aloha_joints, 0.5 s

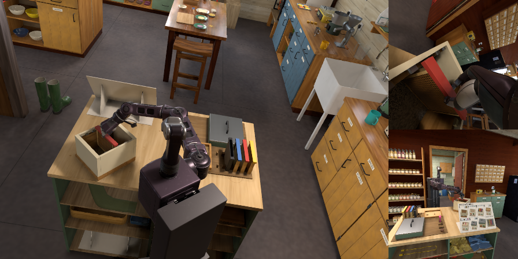R joints 89 25 -99 68 122 -47 -79, 603 -7 187, 36 7 -93, -20 98 0, 9, tips 13 24 104, 13 54 105, 6 38 53, -9 36 47, -18 35 43. Torso joints 761. Base. Camera -501 462 1327, 54 -53 -65, -58 -80 17
[1.548, 0.434, -1.732, 1.190, 2.121, -0.823, -1.379, 0.11, 0.013, 0.024, 0.104, 0.013, 0.054, 0.105, 0.006, 0.038, 0.053, -0.009, 0.036, 0.047, -0.018, 0.035, 0.043, 0.761, 0.000, 0.000, 0.000]

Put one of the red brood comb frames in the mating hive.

[1.510, 0.430, -1.727, 1.177, 2.107, -0.806, -1.399, 0.00, 0.013, 0.035, 0.101, 0.014, 0.044, 0.102, 0.006, 0.037, 0.053, -0.009, 0.036, 0.047, -0.018, 0.035, 0.043, 0.761, 0.000, 0.000, 0.000]
